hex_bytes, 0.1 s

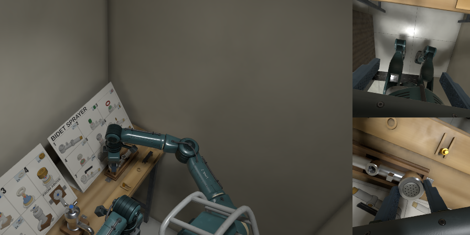R -109 1209 868, 0 100 0, 12 0 -99, 45. L -21 1035 449, 0 100 0, 56 0 83, 110. Base. Camera 2116, 10 71 70, 99 -14 0

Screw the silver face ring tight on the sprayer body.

800800800800800800811800800800800800800000800800800
